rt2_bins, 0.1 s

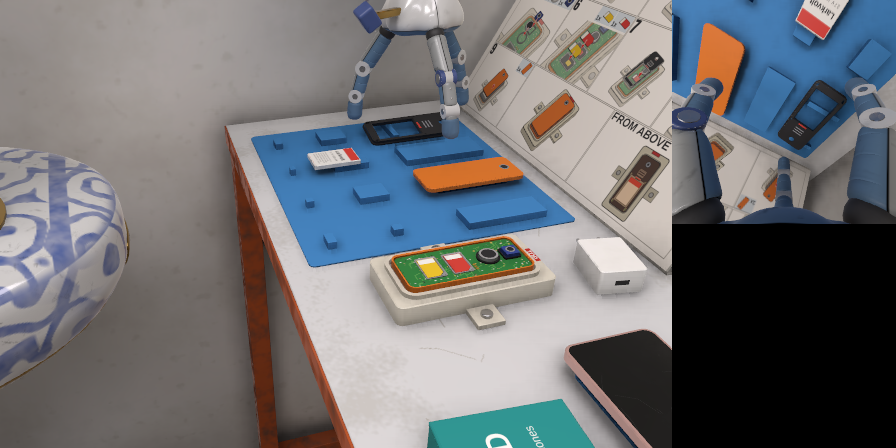R 581 112 47, 0 -13 -99, 9 99 -13, 142, tips 0 -79 147, 69 40 147, -69 40 147. Camera 228 -538 337, 30 80 -52, 93 -36 -1

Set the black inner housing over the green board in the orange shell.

0 128 128 125 128 128 128 0 128 128 128 128 128 128 128 128 128
